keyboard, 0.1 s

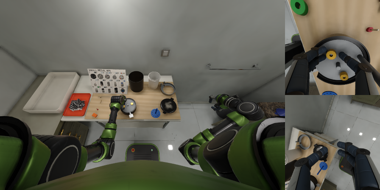R 497 606 302, 15 94 31, 45 22 -87, 24, tips 0 -21 145, 12 20 146, -12 20 146. L -198 897 426, -2 100 -5, 19 5 98, 31, tips 0 25 145, 12 -24 146, -12 -23 146. Base. Head 0 58. Camera 1822, 0 85 53, 100 0 0

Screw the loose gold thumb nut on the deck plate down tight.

L> e1 x1 thumb 0 -3 1 index 0 1 0 middle 0 2 0
